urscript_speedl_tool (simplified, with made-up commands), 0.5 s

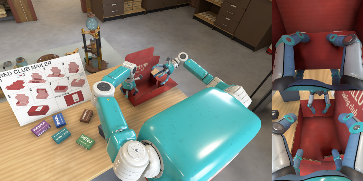R 199 748 879, -79 39 -48, -14 65 74, 105, tips 0 -59 123, 59 0 123, 0 59 123, -59 0 124. L 15 820 772, 4 100 2, 97 -3 -22, 46, tips 0 32 122, 30 0 122, 0 -28 121, -27 0 121. Base. Camera 861, 5 71 70, 100 -8 0

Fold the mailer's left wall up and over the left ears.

right: speedl(in_tool([0.000, 0.000, 0.000, 0.00, 0.00, 0.00]), a=5)
right: rq_move(31)
right: set_thumb([0.000, 0.000, 0.000])
right: set_index([0.000, 0.000, 0.000])
right: set_middle([0.000, -0.002, 0.001])
right: set_ring([0.000, 0.000, 0.000])
left: speedl(in_tool([-0.003, -0.009, 0.007, 0.12, -0.11, 0.00]), a=5)
left: rq_move(205)
left: set_thumb([0.000, -0.008, -0.001])
left: set_index([-0.010, 0.002, -0.001])
left: set_middle([0.000, 0.007, -0.002])
left: set_ring([0.011, 0.000, -0.002])
set_base([0.000, 0.000, 0.000])
